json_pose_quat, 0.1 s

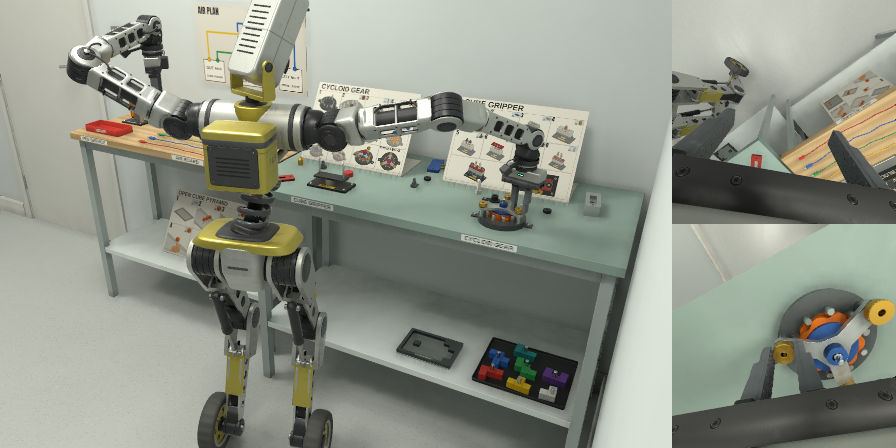R 201 -733 68, 0 0 -100, 46 89 0, 24. L 285 425 317, 0 0 -100, 91 41 0, 110. Base. Camera -1472 -601 778, 88 22 -43, 24 -97 0
{"right": {"position": [0.201, -0.733, 0.068], "rotation": [0.000, -0.236, -0.972, 0.000], "gripper": 0.024}, "left": {"position": [0.285, 0.425, 0.317], "rotation": [0.000, 0.541, 0.841, 0.001], "gripper": 0.110}, "base": [0.000, 0.000, 0.000]}

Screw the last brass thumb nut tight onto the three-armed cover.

{"right": {"gripper": 0.039}}
